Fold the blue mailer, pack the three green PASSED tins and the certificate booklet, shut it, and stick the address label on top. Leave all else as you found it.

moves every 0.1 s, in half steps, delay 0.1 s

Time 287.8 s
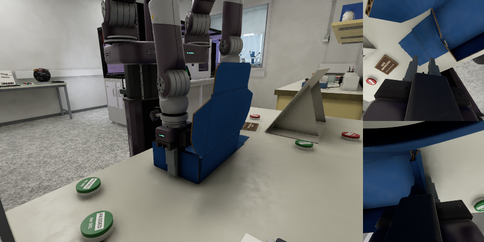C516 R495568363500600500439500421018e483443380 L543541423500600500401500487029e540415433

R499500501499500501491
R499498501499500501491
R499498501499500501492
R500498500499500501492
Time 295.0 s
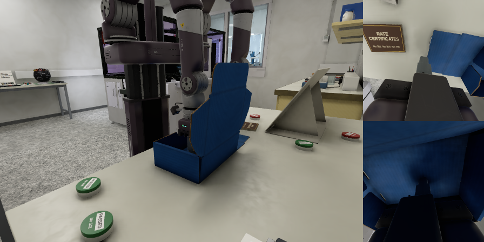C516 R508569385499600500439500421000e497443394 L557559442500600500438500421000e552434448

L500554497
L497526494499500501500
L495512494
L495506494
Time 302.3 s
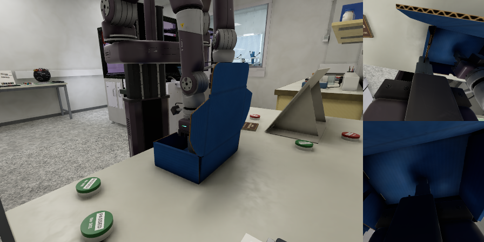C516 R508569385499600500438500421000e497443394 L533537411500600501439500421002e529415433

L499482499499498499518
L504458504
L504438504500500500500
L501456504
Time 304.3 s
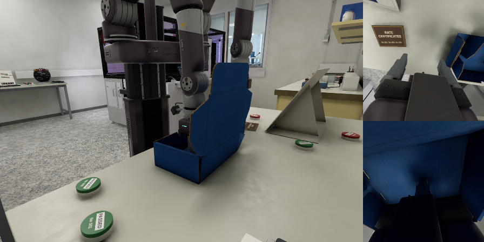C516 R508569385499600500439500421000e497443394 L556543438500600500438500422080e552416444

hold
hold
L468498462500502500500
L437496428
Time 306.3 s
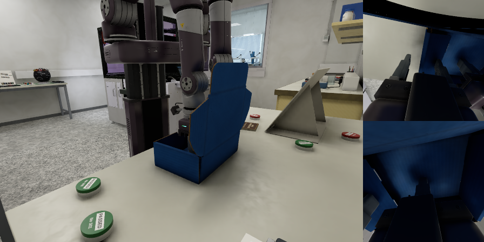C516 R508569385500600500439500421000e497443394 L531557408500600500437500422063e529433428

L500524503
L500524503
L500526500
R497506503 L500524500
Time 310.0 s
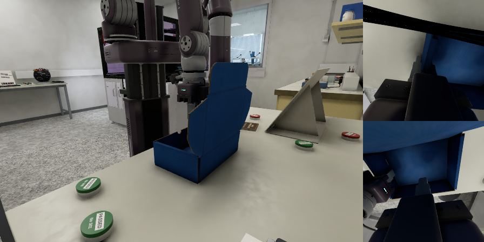C516 R508544385499600500438500422000e493419398 L531567408499600500437500422014e529442426

L499500501500500500493
L500498503500500500493
hold
hold
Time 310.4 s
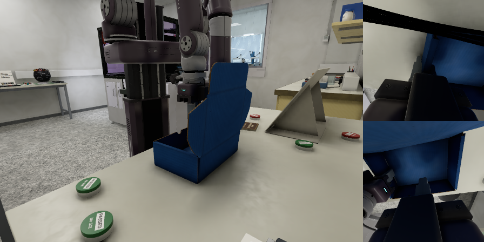C516 R508544385499600500438500422000e493419398 L531567408500600500437500422013e529442426

hold
hold
L498498504
hold
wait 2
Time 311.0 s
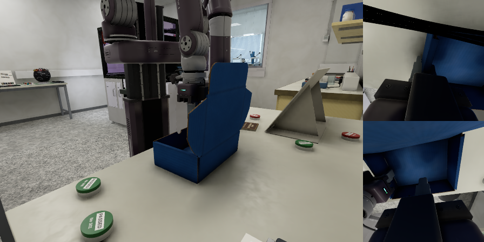C516 R508544385499600500438500422000e493419398 L531567408500600500437500422013e529442426

L499502501
L499508501
L500512503501500499500
L500516503
L500520503
L500520503
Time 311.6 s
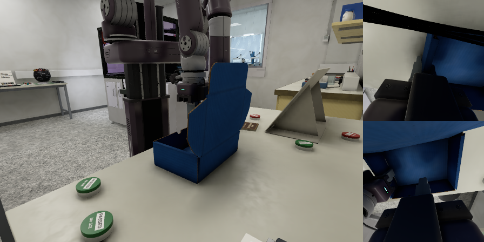C516 R508544385499600500438500422000e493420398 L531567408500600500437500422013e529442426

L500520503
hold
hold
hold
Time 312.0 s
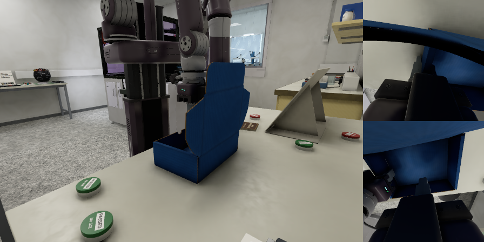C516 R508544385499600500438500422000e493420398 L531567408500600500437500422013e529443426

hold
L500508503
L500498503500500500513
L500492503
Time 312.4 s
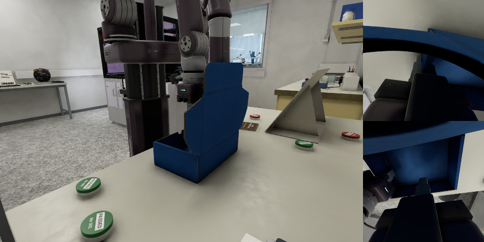C516 R508544385499600500438500422000e493420398 L531567408500600500437500422013e529443426

L501484501
L501452501
L500422503
L500408503
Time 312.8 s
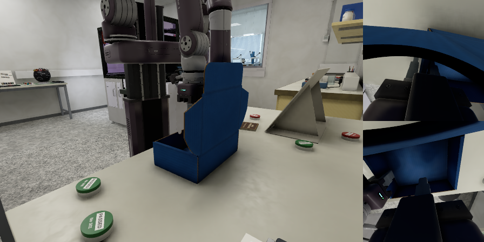C516 R508544385499600500438500422000e493419398 L532560408500600500437500422026e529438427

L499414501
L496448498500500500497
L496484496500500500474
L497506497
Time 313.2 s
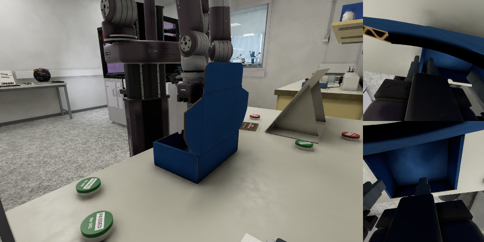C516 R508544385499600500438500422000e493419398 L531546408500600499437500422009e528423431

L497514500
L499514501
L500514503
L500514503500500500500
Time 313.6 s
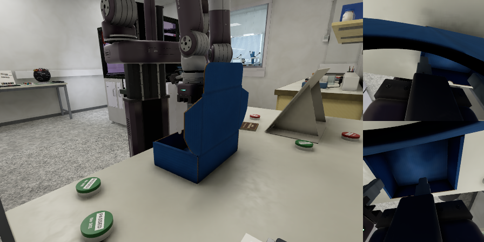C516 R508544385499600500438500422000e493419398 L531549407500600500437500422000e528425430

L500512503
L500516503
L500520503
L501520504
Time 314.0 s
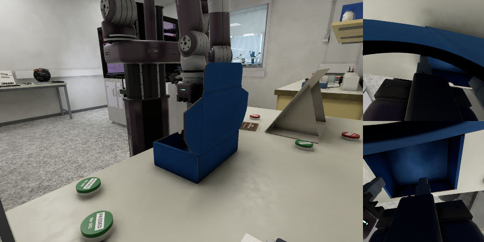C516 R508544385500600500438500422000e493419398 L531550407500600500437500422000e528427429

L501520504
hold
hold
hold
R459494478500498500512 L505480509
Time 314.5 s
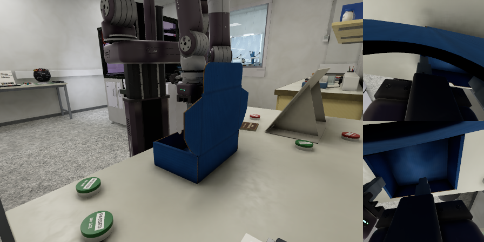C516 R508544385500600500438500422000e493420398 L531550407500600500437500422000e528427429

R417490457500494500524 L512444519500504500500
R400490447500492500500 L524440541500510500500
R397494450500494500512 L538464568500516500500
R400502447499494501500 L553484579500520500500
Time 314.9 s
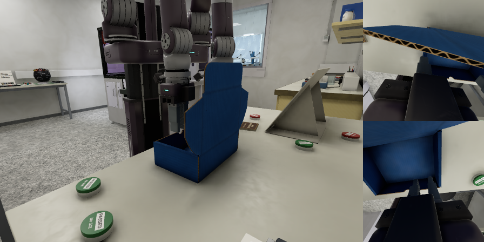C516 R494543377500600501441501420024e483417391 L534542411500600500434500424000e530418433

R405510443499492501513 L566496572503522500500
R405514441499494501500 L582500542503524500500
R405516441499494501512 L584500515500522500500
R404516439497494503500 L555500504
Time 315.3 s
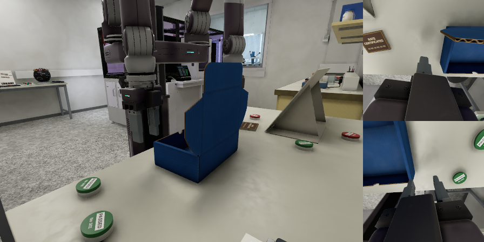C516 R473545365500600501444501417049e467419380 L548541425500600500423500436000e542415439

R404516442497494503511 L521498502
R404518442499492501500 L503498503501502499500
R409528445499494501504
R432556459499496501500
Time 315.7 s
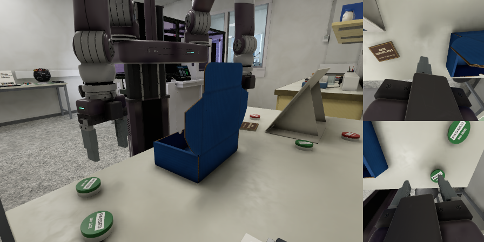C516 R454549351501600501449501414072e450425373 L555541425500600500420500441000e547416441

R461576476
R483552491497498503500
R496516498
L500498506
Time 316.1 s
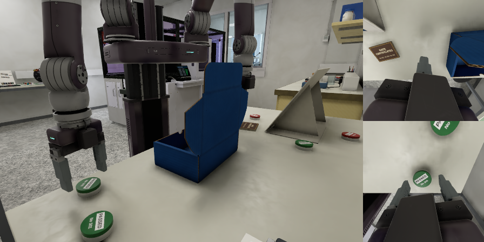C516 R444561345500600501451501413076e443438369 L555541425500600500419500441000e547416441

R500498503
R500500503
R501506507
R502512511497502500500
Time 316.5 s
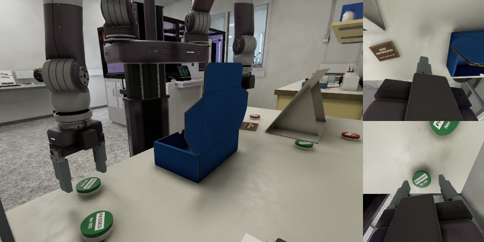C516 R444561345500600500451500413076e443438369 L555541425500600500419500441000e547416441

R501512510
R500512506
R500516503
R500518503
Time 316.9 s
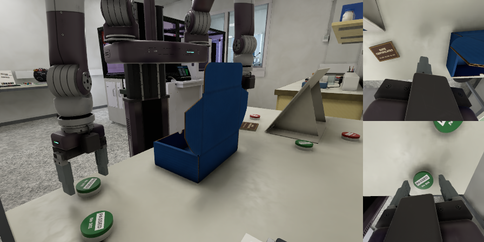C516 R444564346500600499450499413076e443440369 L555541425500600500419500441000e547416441

R501514501
R501512501
hold
hold
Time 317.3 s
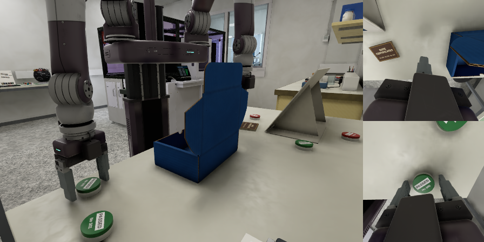C516 R444568346500600499450499413076e444444368 L555541425500600500419500441000e547416441

R500498503500500500468
hold
hold
hold
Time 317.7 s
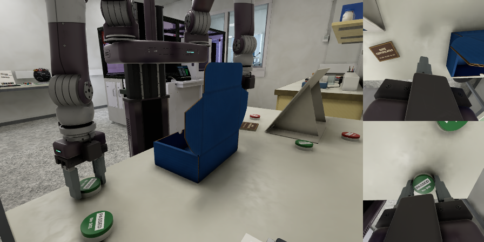C516 R444569346500600500450500413053e443445368 L555541425500600500419500441000e547416441

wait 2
R500498503500500500490
R503490503
R511454506500494500500
R522420512500488500500
R553420525500472500500
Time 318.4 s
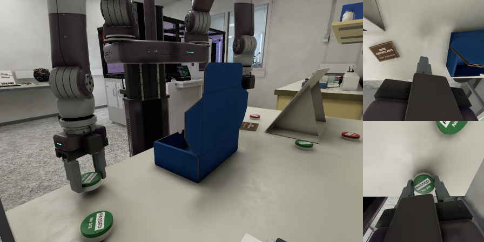C516 R445562346500600499453499412052e444441369 L555541425500600501419500441000e547416441

R580440538500458500500
R594454541503452500500
R597460544503450500500
R597462544501448499500
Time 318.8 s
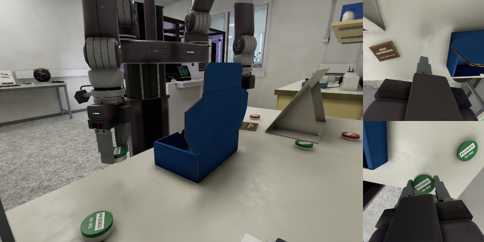C516 R462550354499600499482499402052e456426374 L555541425500600500419500441000e547416441

R597464544501448499500
R600470547501448499500
R603476547501448499500
R603480547501448499500
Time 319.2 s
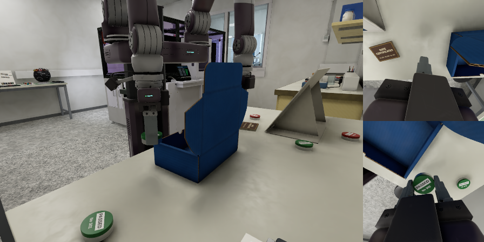C516 R483543364499600499520499402052e471419382 L555541425500600500419500441000e547416441

R598492545501450499500
R581526535501460499500
R556566525501472499500
R529592514500486497500
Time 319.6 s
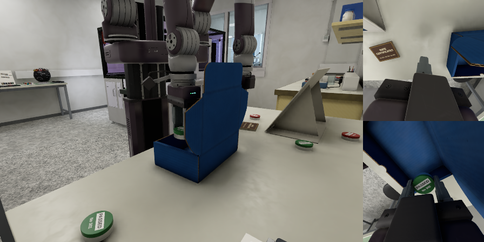C516 R503549372499600500552501415052e488425389 L555541425500600500419500441000e547416441

R508598506
R500576503
R499548501
R499526501
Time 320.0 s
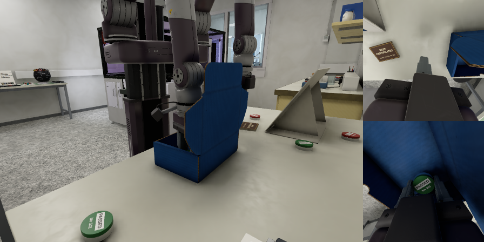C516 R504564373500600501554501416052e491438387 L555541425500600500419500441000e547416441

R499514501
R499506501
R499502501500500500513
hold
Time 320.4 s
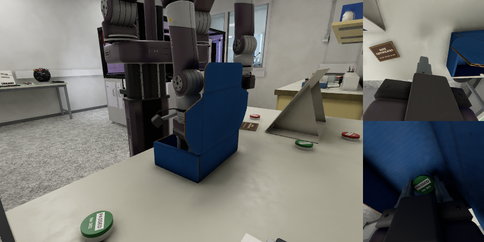C516 R504568373500600500554500416065e491443387 L555541425500600500419500441000e547416441

hold
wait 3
R500448503
R499398501
R490382495499502501500
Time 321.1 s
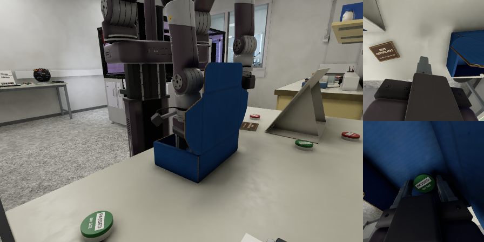C516 R504564373500600500554500416065e491439387 L555541425500600500419500441000e547416441

R478394485499508501503
R454434455501524501500
R432476429503538500500
R422502414500544500500
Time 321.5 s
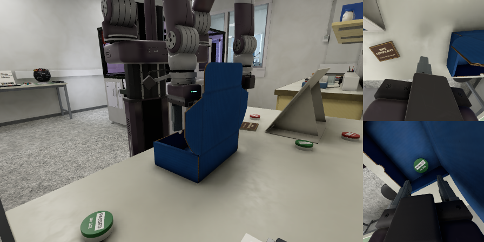C516 R499543368500600499546499411068e484420388 L555541425500600500419500441000e547416441

R422512409500546500503
R425516406500546500500
R429514405499546501500
R432514405499546501500
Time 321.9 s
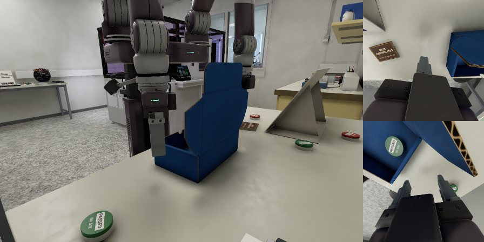C516 R483545348501600500515500401071e470424377 L555541425500600500419500441000e547416441

R432514405499546501504
R431516403499544501500
R435524408499542501500
R451554431497532503500
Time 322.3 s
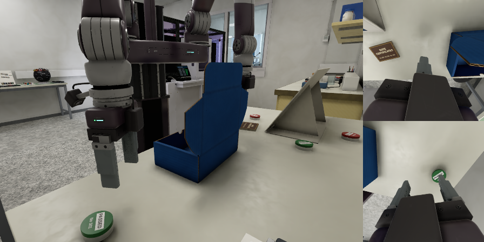C516 R469548327501600501481501402075e459435368 L555541425500600500419500441000e547416441

R471576459496520501500
R487556482497510500500
hold
hold
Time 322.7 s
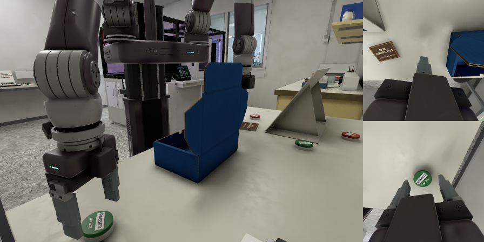C516 R462561316500600501465501406075e455453364 L555541425500600500419500441000e547416441

hold
hold
hold
R498514507499502501500
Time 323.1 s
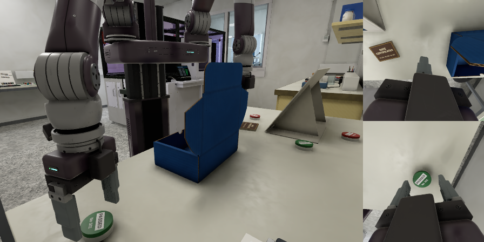C516 R462561316500600500464500407075e455453364 L555541425500600500419500441000e547416441

R497528511
R500528508500502500500
R501520504
R500514503
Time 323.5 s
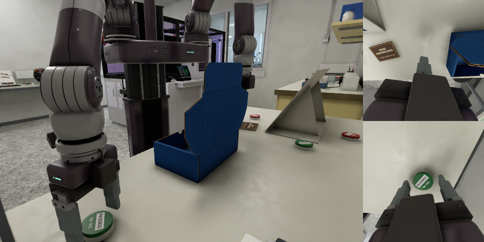C516 R462566317500600500463500407075e455457365 L555541425500600500419500441000e547416441

R500510503
R500506503
hold
hold
